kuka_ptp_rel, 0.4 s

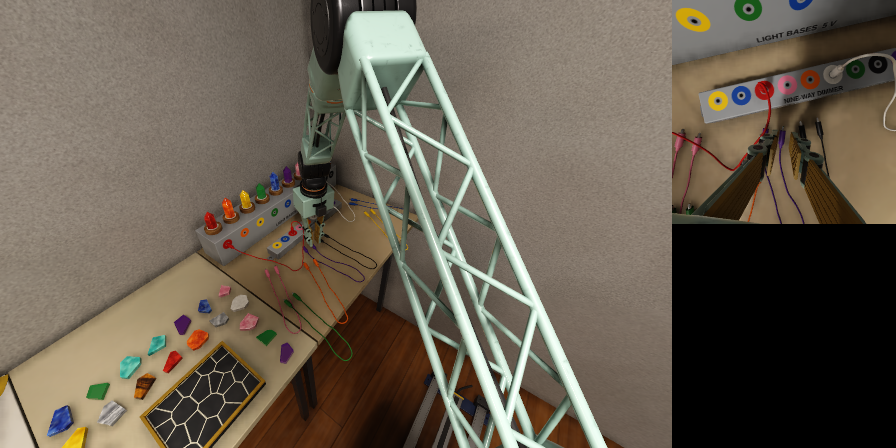R joints -17 50 96 3 29 -16, 849 266 46, 8 5 -100, 51 -86 -1, 22. Torso joints 155. Base. Head -2 40. Camera 65 207 774, 77 -3 -64, -4 -100 0

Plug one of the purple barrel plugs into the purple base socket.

PTP_REL {A1 -0.10, A2 0.91, A3 0.80, A4 0.16, A5 -1.71, A6 -0.09}
